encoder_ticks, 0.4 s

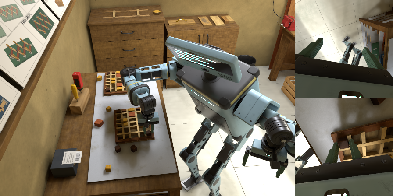R joints 112 36 -82 118 -93 97 19, 428 -126 55, 0 0 -100, 89 -47 0, 31. L joints 67 98 -2 123 117 -115 65, 299 440 249, 0 -1 -100, 47 -88 1, 110. Torso joints 379. Base. Camera 956 653 1057, -44 -64 -63, -81 58 -3
3325,2456,1120,3393,992,3148,2270,31,2811,3163,2022,3451,3384,738,2785,110,379,0,0,2048

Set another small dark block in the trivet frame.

3333,2455,1127,3393,1002,3155,2271,39,2813,3163,2021,3451,3384,738,2785,110,379,0,0,2048
